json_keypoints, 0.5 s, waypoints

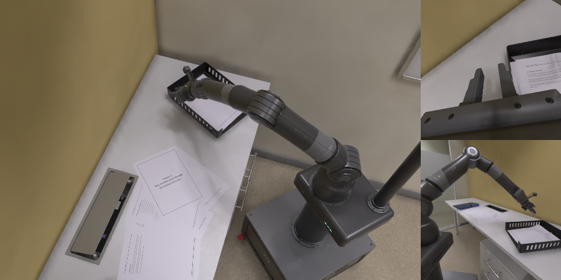R 423 -679 137, 33 -68 -65, -92 -38 -7, 29. Camera 917 447 1599, -29 -47 -83, -88 47 4
{"arm": {"points": [382.6, -597.7, 215.8, 444.9, -670.0, 139.2, 400.3, -688.6, 135.8]}}

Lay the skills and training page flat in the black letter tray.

{"arm": {"points": [525.5, -490.0, 251.6, 598.6, -550.9, 174.6, 557.3, -576.1, 170.6]}}
